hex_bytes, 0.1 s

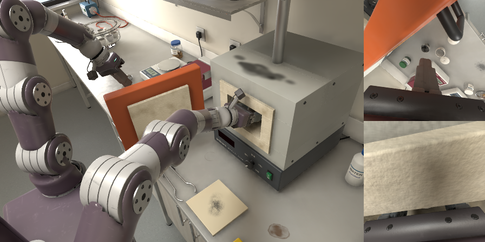R 185 598 721, 78 35 51, 55 -2 -83, 59. L -269 472 805, 41 90 11, -85 34 41, 0. Camera 848, -9 64 76, 99 14 0

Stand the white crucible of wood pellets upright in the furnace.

7F97FA7FD80080080079E8048017FC800800800FFF
